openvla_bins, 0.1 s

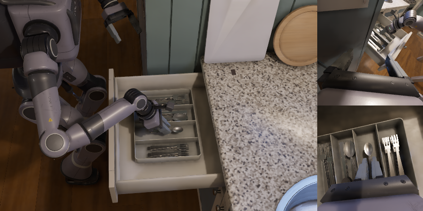R 28 84 1347, 49 50 71, 6 80 -60, 15. L -118 -276 1434, 51 86 0, -74 44 -51, 94. Camera 1935, 1 -60 -80

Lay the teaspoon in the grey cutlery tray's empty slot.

128 131 132 128 128 128 0 128 128 128 128 128 128 255
